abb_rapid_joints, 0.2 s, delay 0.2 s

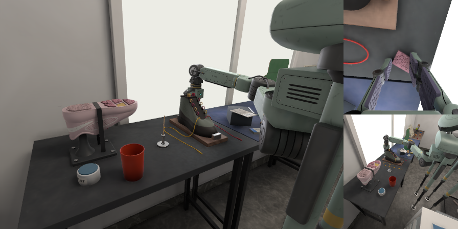R joints 51 97 -85 68 -85 97 -79, 828 -182 23, 0 0 -100, 99 11 0, 36. Torso joints 538. Base. Camera 15 479 383, 80 -50 -34, -52 -85 3
MoveAbsJ [51.3,97.0,-85.4,68.5,-85.4,96.7,-78.6], vmax, fine, tool0;
g_MoveTo 36.3;
Set_torso [537.6];
Set_base [0.0,0.0,0.0];

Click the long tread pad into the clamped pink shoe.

MoveAbsJ [50.7,101.0,-82.3,67.1,-83.0,99.3,-80.3], vmax, fine, tool0;
g_MoveTo 28.8;
Set_base [0.1,0.0,0.0];
